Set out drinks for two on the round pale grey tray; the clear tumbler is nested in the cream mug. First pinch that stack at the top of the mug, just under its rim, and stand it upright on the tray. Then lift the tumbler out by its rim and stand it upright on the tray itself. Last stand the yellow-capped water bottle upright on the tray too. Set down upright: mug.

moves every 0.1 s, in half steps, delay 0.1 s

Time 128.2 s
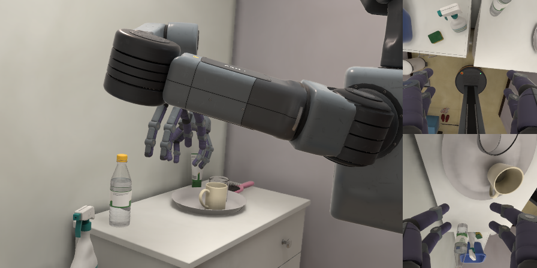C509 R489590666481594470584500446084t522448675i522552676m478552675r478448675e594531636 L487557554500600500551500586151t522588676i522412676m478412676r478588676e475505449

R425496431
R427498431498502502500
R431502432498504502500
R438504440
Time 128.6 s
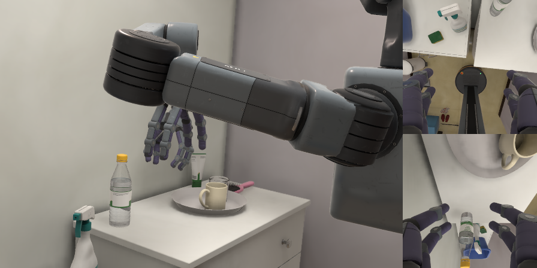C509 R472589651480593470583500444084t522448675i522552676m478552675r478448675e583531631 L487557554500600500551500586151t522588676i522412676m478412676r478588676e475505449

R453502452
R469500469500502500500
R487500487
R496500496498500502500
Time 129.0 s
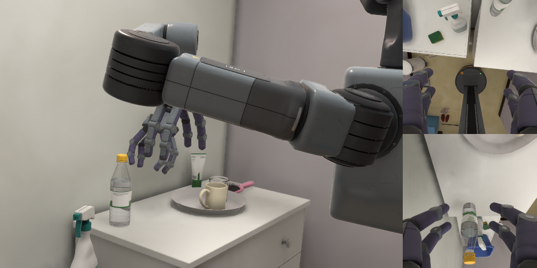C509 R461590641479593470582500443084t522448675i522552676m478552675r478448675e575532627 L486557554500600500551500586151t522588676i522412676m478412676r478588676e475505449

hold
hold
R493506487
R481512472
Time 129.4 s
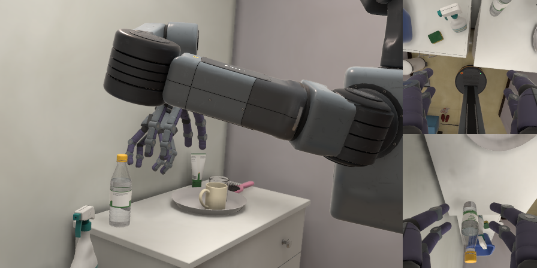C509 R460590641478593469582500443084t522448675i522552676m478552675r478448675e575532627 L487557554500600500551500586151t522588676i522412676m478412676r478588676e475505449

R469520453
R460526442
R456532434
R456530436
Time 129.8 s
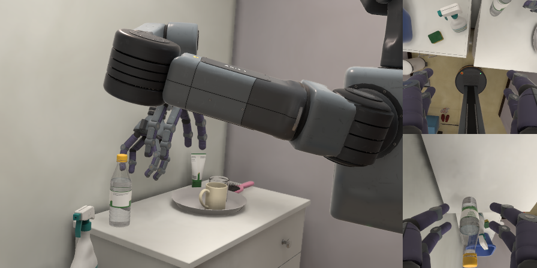C509 R454594631479593469582500443084t522448675i522552676m478552675r478448675e571534624 L487557554500600500551500586151t522588676i522412676m478412676r478588676e475505449

R463524445
R472518458
R479514470
R486510479
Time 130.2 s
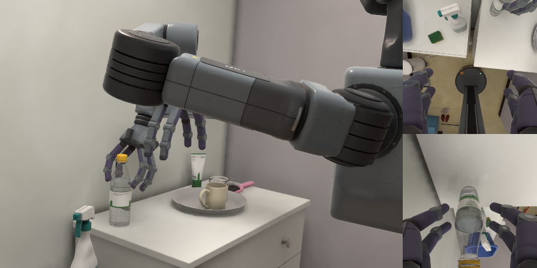C509 R446600619479593469582500443084t522448675i522552676m478552675r478448675e564536618 L486557554500600500551500586151t522588676i522412676m478412676r478588676e475505449

hold
hold
R500500500
hold
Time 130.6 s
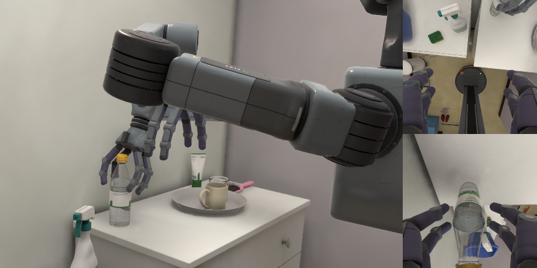C509 R444601617479593469582500443084t522448675i522552676m478552675r478448675e562537617 L487557554500600500551500586151t522588676i522412676m478412676r478588676e475505449

Rt500505500i500496500m500496500r500504500
Ri500495500m500495500r500505500
Rt500505500i500495500m500495500r500505500
Rt500505500i500495500m500495500r500505500
Rt500505500i500495500m500495500r500505500
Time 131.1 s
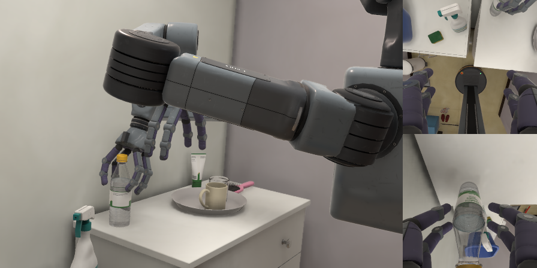C509 R444601617478593469582500443076t522453675i522548676m478548675r478452675e562537617 L487557554500600500551500586151t522588676i522412676m478412676r478588676e475505449

Ri500495500m500495500r500505500
Rt500504500i500495500m500495500r500505500
Rt500504500i500495500m500495500r500505500
Rt500504500i500495500m500495500r500505500
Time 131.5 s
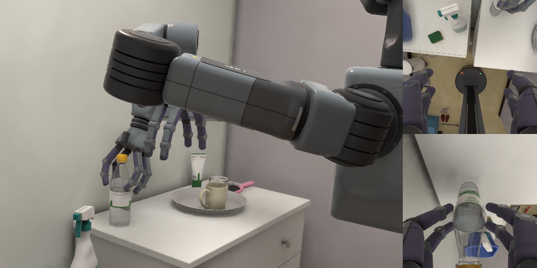C509 R444601617478593469582500443065t522458675i522542676m478542676r478458676e562537617 L487557554500600500551500586151t522588676i522412676m478412676r478588676e475505449

Rt500504500i500495500m500496500r500505500
Rt500504500i500495500m500495500r500505500
Rt500504500i500495500m500496500r500504500
Rt500499500i500495500m500496500r500504500
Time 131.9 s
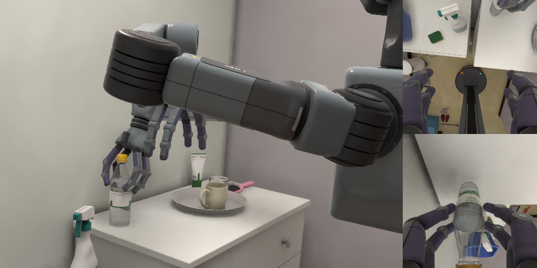C509 R444601617478593469582500443055t522463675i522537676m478537676r478463676e562537617 L487557554500600500551500586151t522588676i522412676m478412676r478588676e475505449

Ri500495500m500496500r500504500
Ri500500501m500496500r500500501
Ri500501500m500496500r500499500
Rm500496501
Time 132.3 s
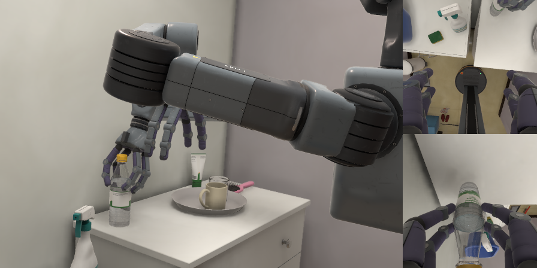C509 R444601617478593469582500443052t522462675i522533676m478532676r478465676e562537617 L487557554500600500551500586151t522588676i522412676m478412676r478588676e475505449

Rm500496500
Rt500505500i500490498m500493498r500509498
Rt500511498i500481495m500485495r500519496
R500496500t500516496i500475492m500478492r500525493
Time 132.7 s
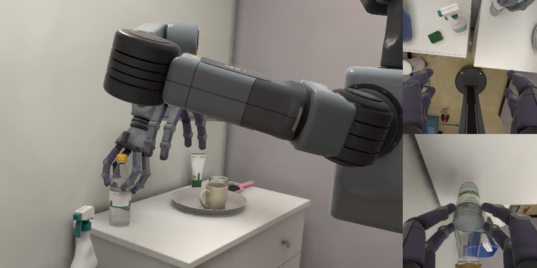C509 R444601617478593469582500443051t522462675i522533676m478530676r478465676e562537617 L487557554500600500551500586151t522588676i522412676m478412676r478588676e475505449

R500482500
R502464502i500478493m500479493
R507434505
R515416515
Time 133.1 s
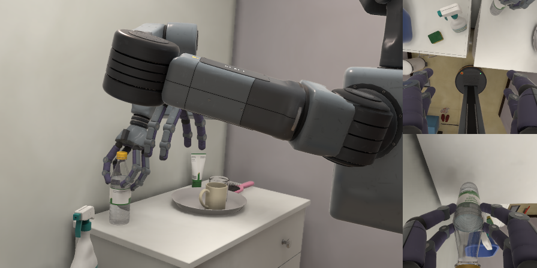C509 R444598617479593469582500443045t523465675i522530675m478528675r478467675e563535617 L486557554500600500551500586151t522588676i522412676m478412676r478588676e475505449

R534428539i500480494m500481494
R556460565
R568484580500500498500
R570494586
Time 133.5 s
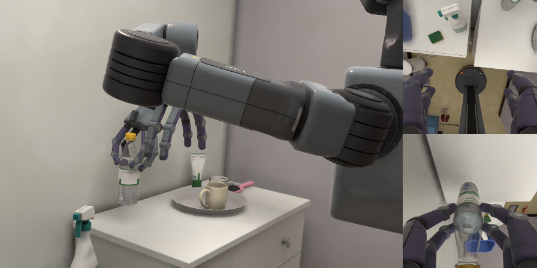C509 R451585625478593469582500443044t523465675i522529675m478527675r478468675e569530623 L486557553500600500551500586151t522588676i522412676m478412676r478588676e475505449

R572498584
R570498580
R570496580502500500500
R570496580
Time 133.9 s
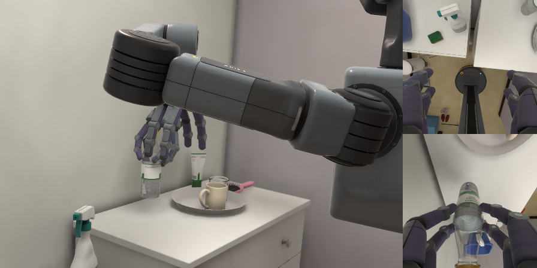C509 R466585643479593469582500443044t523465675i522529675m478527675r478468675e581530630 L487557554500600500551500586151t522588676i522412676m478412676r478588676e475505449

R570496582
R570496582
R570496584
R568498582
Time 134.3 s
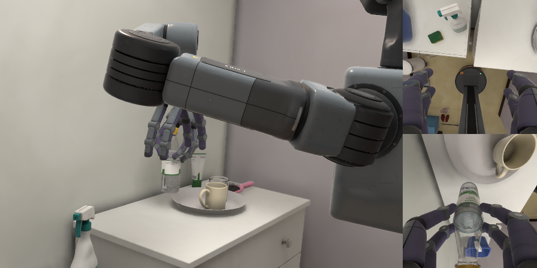C509 R481585661479593470582500443044t523465675i522529675m478527675r478468675e591530635 L487557554500600500551500586151t522588676i522412676m478412676r478588676e475505449

R565506574502500498500
R558516565
R538526543
R516530519
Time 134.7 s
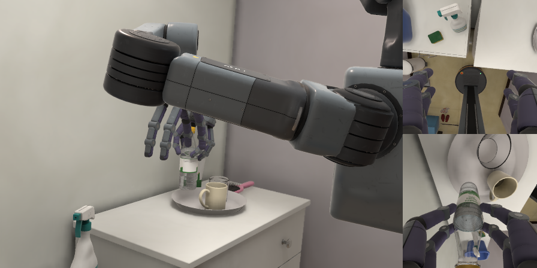C509 R495587678479593470582500443044t523465675i522529675m478527675r478468675e596530636 L487557554500600500551500586151t522588676i522412676m478412676r478588676e475505449

R502518502
hold
hold
hold
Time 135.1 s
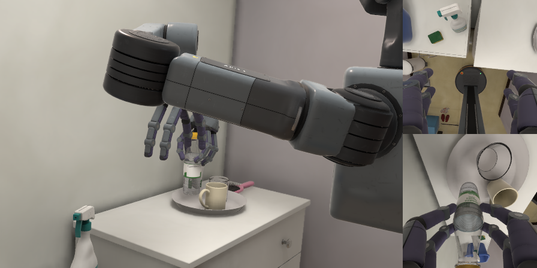C509 R497592681479593470582500443044t523465675i522529675m478527675r478468675e596532636 L486557554500600500551500586151t522588676i522412676m478412676r478588676e475505449

hold
hold
R500512498
R500528496
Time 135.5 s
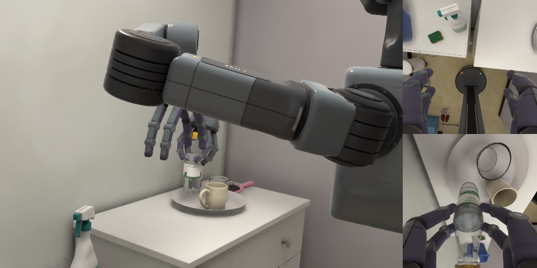C509 R498592681479593471582500442044t523465675i522529675m478527675r478468675e596532636 L487557554500600500551500586151t522588676i522412676m478412676r478588676e475505449

R502532496
R502528498
R502520500
R500514500
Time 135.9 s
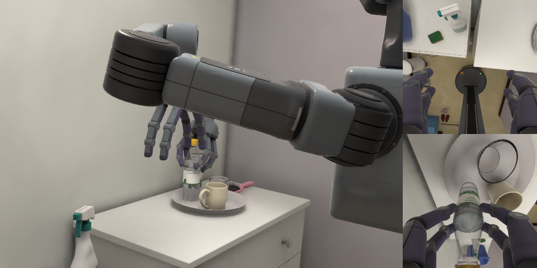C509 R497598680480593471582500442044t523465675i522529675m478527675r478468675e596534636 L487557554500600500551500586151t522588676i522412676m478412676r478588676e475505449

R500504498
hold
hold
R502498500
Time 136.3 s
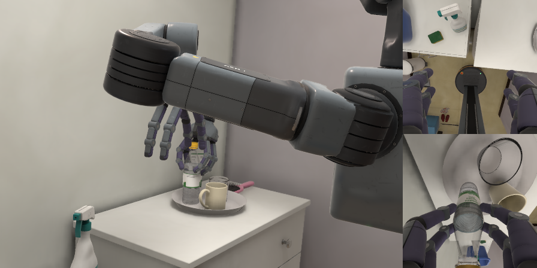C509 R497601680479593471582500442044t523465675i522529675m478527675r478468675e596535636 L487557554500600500551500586151t522588676i522412676m478412676r478588676e475505449

hold
hold
R500500498t500507498i500490497m500491497r500512497
Rt500499500i500499500m500499500r500501500
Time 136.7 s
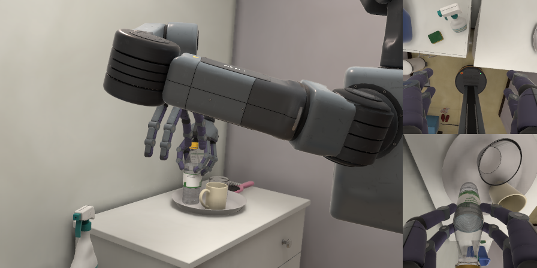C509 R498601680479593471582500442044t523465675i522529675m478527675r478468675e596535636 L487557554500600500551500586151t522588676i522412676m478412676r478588676e475505449

Rt500498500i500501500m500501500r500499500
Rt500497500i500502500m500502500r500497500
Rt500497500i500503500m500503500r500497500
Rt500492500i500511500m500512500r500492500
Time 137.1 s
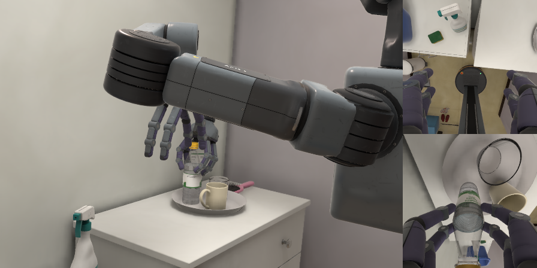C509 R498601680479593471582500442050t523463675i522532675m478530675r478465676e596535636 L487557554500600500551500586151t522588676i522412676m478412676r478588676e475505449

Rt500484501i500522500m500523500r500484500
R500500500t500487501i500522500r500485501
Ri500512500m500513500r500489500
Ri500503500
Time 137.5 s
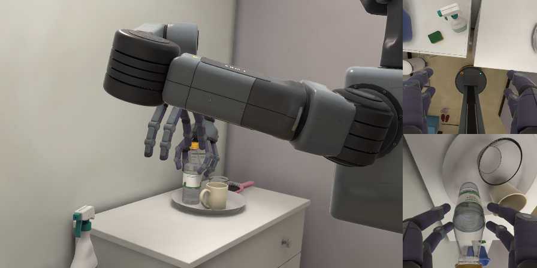C509 R497601680479593471582500443082t523449676i522550676m478548676r478452676e596535636 L487557554500600500551500586151t522588676i522412676m478412676r478588676e475505449

hold
hold
R502492502
R507478507
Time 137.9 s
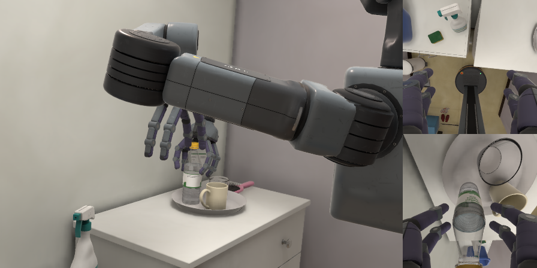C509 R498601680479593471582500443087t523447676i522553676m478553675r478447676e596535636 L487557554500600500551500586151t522588676i522412676m478412676r478588676e475505449

R514460519
R523442532
R532432545
R540430556
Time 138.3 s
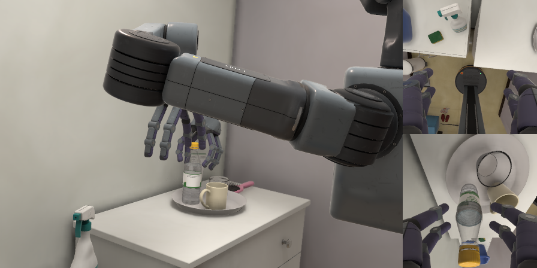C509 R500593684479593471582500442087t523447676i522553676m478553675r478447676e596532636 L487557554500600500551500586151t522588676i522412676m478412676r478588676e475505449

R540436558
R537444553
R530452545
R521466532
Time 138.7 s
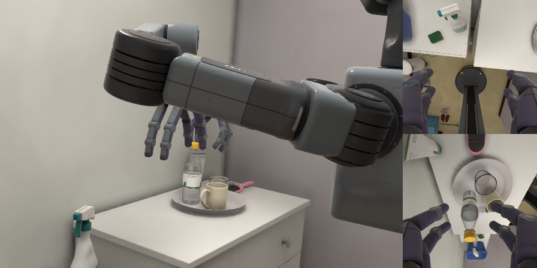C509 R509579696479593470582500442087t523447676i522553676m478553675r478447676e591525635 L487557554500600500551500586151t522588676i522412676m478412676r478588676e475505449

R509480515
R507492507
R507496505500500498500
R509494505e471502489
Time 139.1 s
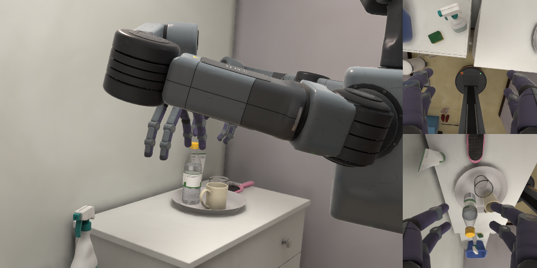C509 R512574701479593470582500442087t523447676i522553676m478553675r478447676e583521632 L487557554500600500551500586151t522588676i522412676m478412676r478588676e475505449

R505490506502500500500e483508494
R503490506e494506499
Re496502500
R502500500
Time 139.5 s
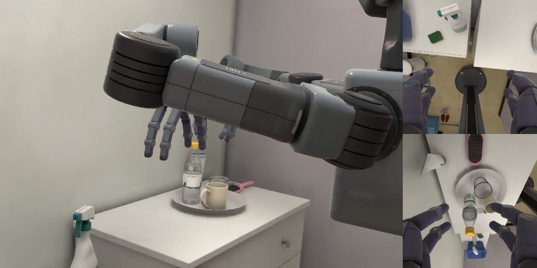C509 R513572702480593471582500442087t523447676i522553676m478553675r478447676e579522630 L487557554500600500551500586151t522588676i522412676m478412676r478588676e475506449

hold
hold
hold
hold
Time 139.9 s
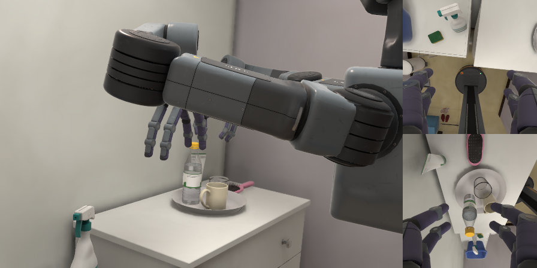C509 R513572702479593471582500442087t523447676i522553676m478553675r478447676e579522630 L487557554500600500551500586151t522588676i522412676m478412676r478588676e475505449

hold
hold
hold
hold
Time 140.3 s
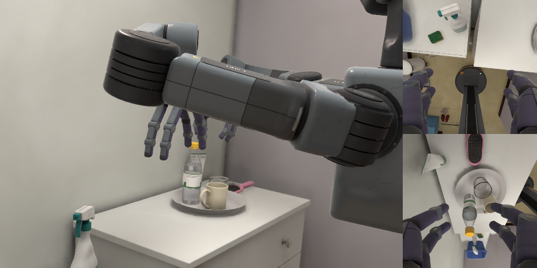C509 R513572702479593471582500442087t523447676i522553676m478553675r478447676e579522630 L487557554500600500551500586151t522588676i522412676m478412676r478588676e475505449

hold
hold
hold
hold
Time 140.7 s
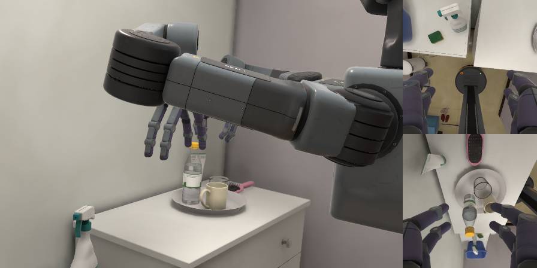C509 R513572702479593471582500442087t523447676i522553676m478553675r478447676e579522630 L487557554500600500551500586151t522588676i522412676m478412676r478588676e475505449

done
